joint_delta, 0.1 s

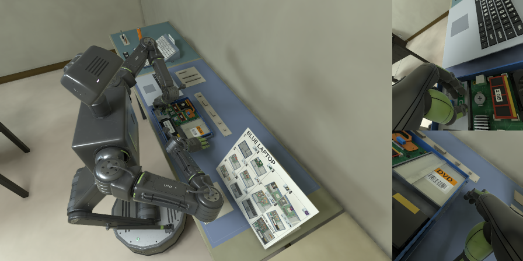R joints 78 27 -105 132 29 -72 95, 333 27 828, -4 17 -99, 90 43 3, 96, tips 15 -34 109, 21 126 110, 4 127 111, -13 128 107, -30 123 86. L joints 104 63 -128 139 -90 103 23, 228 326 847, 0 0 -100, 61 -79 0, 16, tips 16 -31 124, 24 -62 125, 6 -62 125, -10 -40 66, -21 -39 59. Torso joints 367. Base. Camera 253 -591 1737, 11 63 -77, 98 -20 -2

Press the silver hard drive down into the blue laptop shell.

R501500501501501499500500t500500500i501500500m500500499r500501500l500500500 L509503508503518510497502t499501501i499498501m500499499r500500500l501500500 B500500500
